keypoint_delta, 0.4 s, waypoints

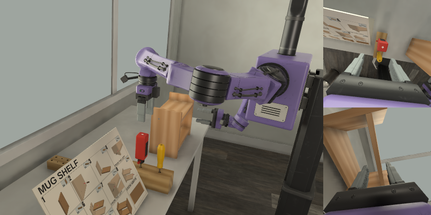R 237 502 1309, -95 0 31, 0 -100 0, 50. L -33 376 946, 0 100 0, 33 0 94, 72. Base. Camera 1458, 3 34 94, 100 -7 0

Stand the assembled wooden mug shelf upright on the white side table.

done
